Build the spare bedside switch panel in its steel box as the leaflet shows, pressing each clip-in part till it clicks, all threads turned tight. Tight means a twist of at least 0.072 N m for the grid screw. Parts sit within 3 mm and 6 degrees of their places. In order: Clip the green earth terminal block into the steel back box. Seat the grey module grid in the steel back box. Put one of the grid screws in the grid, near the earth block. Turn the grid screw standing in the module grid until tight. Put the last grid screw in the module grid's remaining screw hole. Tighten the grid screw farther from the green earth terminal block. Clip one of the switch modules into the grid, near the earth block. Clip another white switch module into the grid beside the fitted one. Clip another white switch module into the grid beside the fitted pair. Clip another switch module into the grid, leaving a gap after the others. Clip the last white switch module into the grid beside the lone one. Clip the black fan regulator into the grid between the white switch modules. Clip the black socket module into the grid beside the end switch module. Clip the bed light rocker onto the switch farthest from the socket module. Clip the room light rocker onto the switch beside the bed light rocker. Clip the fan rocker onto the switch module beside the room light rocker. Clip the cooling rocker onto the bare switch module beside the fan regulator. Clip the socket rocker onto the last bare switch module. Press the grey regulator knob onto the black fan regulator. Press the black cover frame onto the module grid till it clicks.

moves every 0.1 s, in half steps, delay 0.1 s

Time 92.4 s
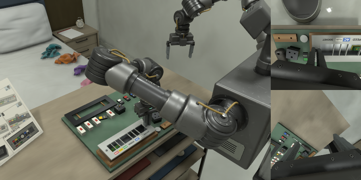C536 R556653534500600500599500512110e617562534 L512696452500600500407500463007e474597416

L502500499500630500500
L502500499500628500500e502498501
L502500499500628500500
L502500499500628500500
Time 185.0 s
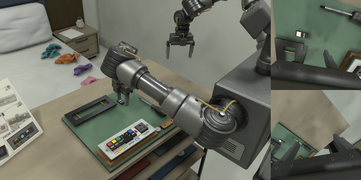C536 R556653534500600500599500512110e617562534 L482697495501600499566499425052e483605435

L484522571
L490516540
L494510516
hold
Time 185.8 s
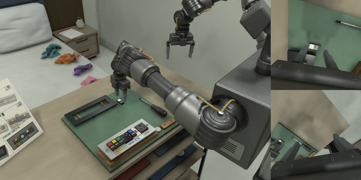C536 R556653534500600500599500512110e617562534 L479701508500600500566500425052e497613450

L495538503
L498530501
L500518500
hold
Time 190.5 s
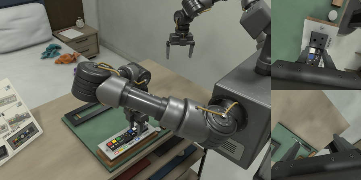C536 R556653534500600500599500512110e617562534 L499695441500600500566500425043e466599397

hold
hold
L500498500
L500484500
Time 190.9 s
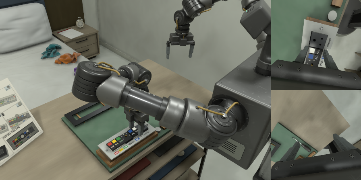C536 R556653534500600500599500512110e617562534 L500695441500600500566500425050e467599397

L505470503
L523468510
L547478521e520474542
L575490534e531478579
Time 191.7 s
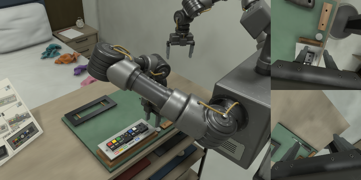C536 R556653534500600500599500512110e617562534 L518691449499600500566500425050e475594417

L528544513e513538542
L509528502e500524515
Le499510504
hold
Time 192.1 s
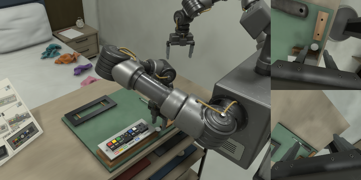C536 R556653534500600500599500512110e617562534 L526699453500600500566500425050e480601428

hold
hold
L495516503500500500487
L493534506
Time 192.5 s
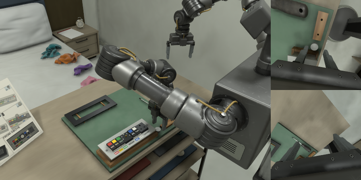C536 R556653534500600500599500512110e617562534 L526699453500600500566500425050e479601428

L495540505
L499534502
L500520500
hold
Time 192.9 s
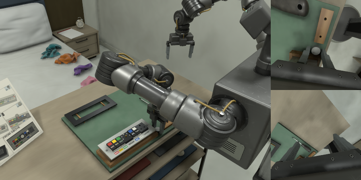C536 R556653534500600500599500512110e617562534 L525707454500600500566500425037e479607429

L500500500
hold
hold
L500500500500500500463
hold
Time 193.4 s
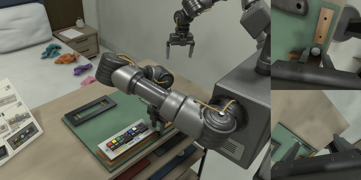C536 R556653534500600500599500512110e617562534 L525707454500600500566500425037e479608430

hold
hold
L500486500
L500462500
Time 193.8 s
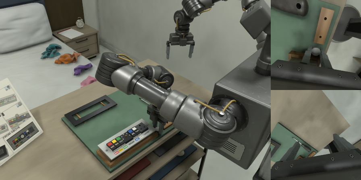C536 R556653534500600500599500512110e617562534 L525707454500600500566500425027e479608430

L495432495e500438475
L485406490e498414455
L465404478e487416429
L440422462e472440404
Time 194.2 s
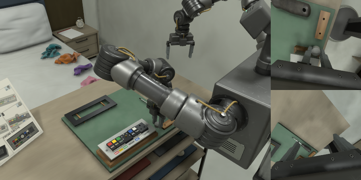C536 R556653534500600500599500512110e617562534 L524695453500600500566501425027e479597425

L416456448e456472383
L399486438e450502375
L393510433e452522376
L398522436e461532386
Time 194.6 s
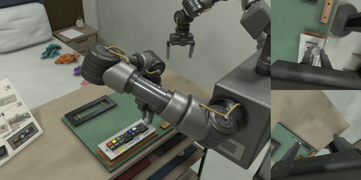C536 R556653534500600500599500512110e617562534 L512684446500600500566500425027e471590402

L413526447e473532406
L435522459e484524432
L461514477
L483504490
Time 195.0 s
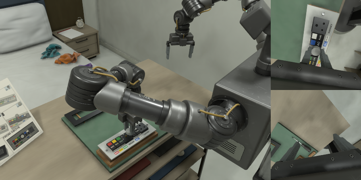C536 R556653534500600500599500512110e617562534 L491689433500600500566500425027e465596383

hold
hold
hold
L500504500
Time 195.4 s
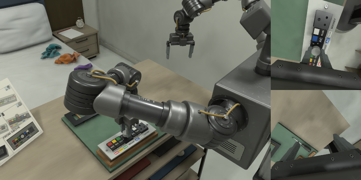C536 R556653534500600500599500512110e617562534 L489690431500600500566500425027e465597381

L501508502
L501512502
L501512502
L500508500
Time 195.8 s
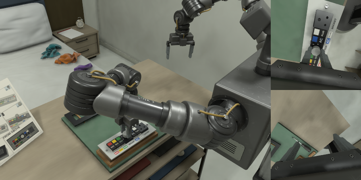C536 R556653534500600500599500512110e617562534 L489691432500600500566500425027e465598381

hold
hold
hold
hold
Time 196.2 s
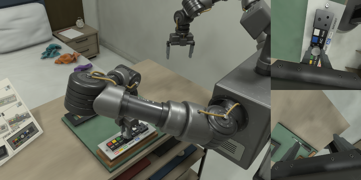C536 R556653534500600500599500512110e617562534 L489692432500600500566500425027e464599382

L502510499
L502520499
L500518500
hold
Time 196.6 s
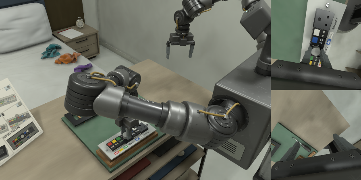C536 R556653534500600500599500512110e617562534 L489693432500600500566500425027e464600382

L500508500
L500500500
hold
hold
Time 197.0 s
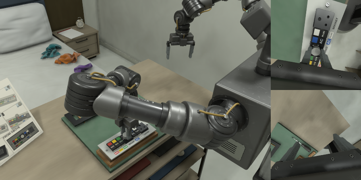C536 R556653534500600500599500512110e617562534 L489693431500600500566500425027e464600382

hold
hold
hold
L500498500500500500540
L500498500500500500540
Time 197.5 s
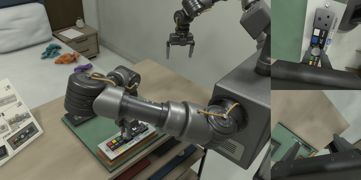C536 R556653534500600500599500512110e617562534 L489693431500600500566500425027e464600382

L500498500500500500540
L500498500500500500540
L502500499500500500540
L502500499500500500540
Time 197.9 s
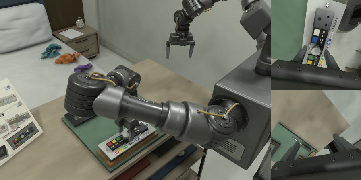C536 R556653534500600500599500512110e617562534 L489693432500600500566500425064e464599382

L500500500500500500538
L500500500
hold
hold
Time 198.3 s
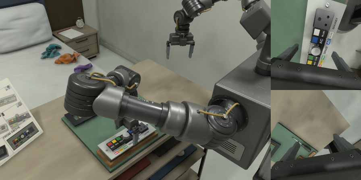C536 R556653534500600500599500512110e617562534 L489693431500600500566500425110e464600382

Le503490503
Le505480505
Le508472506
L500494500e509472504
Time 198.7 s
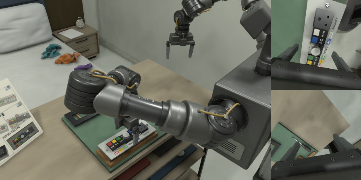C536 R556653534500600500599500512110e617562534 L489693431500600500566500425110e465598382

L500476500e507476494
L495464505
L478468520
L459480540
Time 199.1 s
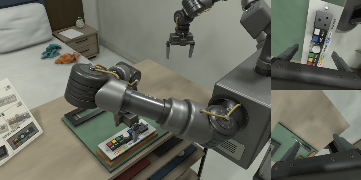C536 R556653534500600500599500512110e617562534 L489689432500600500566500425110e466593382

L434496563
L418510580
L408520589e504518569
L406524589e509518578
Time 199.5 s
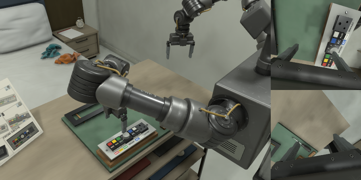C536 R556653534500600500599500512110e617562534 L477687443500600500566500425110e467593388

L404526590e513524586
L404526590e516538591
L406528589e520554598
L408532589e531562610
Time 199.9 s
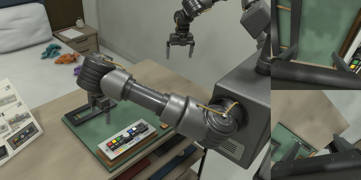C536 R556653534500600500599500512110e617562534 L456693463501600500566499425110e469598405

L415532583e547560620
L422530573501500502500e565560626
L441518557e561564606
L457510540e558580586
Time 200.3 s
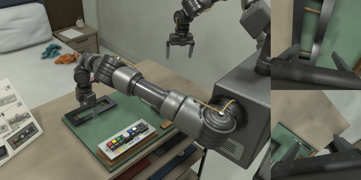C536 R556653534500600500599500512110e617562534 L439699479501600499566499425110e478611429

L477506523503500503500e544574555
L490504511
L497502503
hold
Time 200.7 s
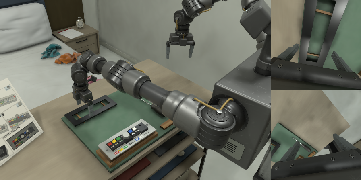C536 R556653534500600500599500512110e617562534 L435700483500600501566500425110e487624442

hold
hold
L502500501
L516504512e502490499
